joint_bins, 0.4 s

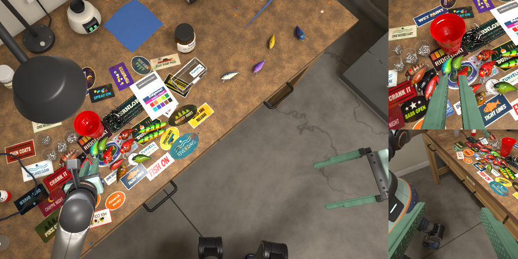R joints 81 39 -43 96 -52 90 -28, 376 -65 288, -24 79 -56, 97 20 -13, 80. L joints -25 72 53 120 -114 89 31, 401 510 142, 58 21 -79, 33 -94 -1, 14. Torso joints 321. Camera 292 219 982, 26 2 -97, 8 -100 0

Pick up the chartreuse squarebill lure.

128 128 128 128 128 128 128 255 120 146 86 101 113 104 173 46 128
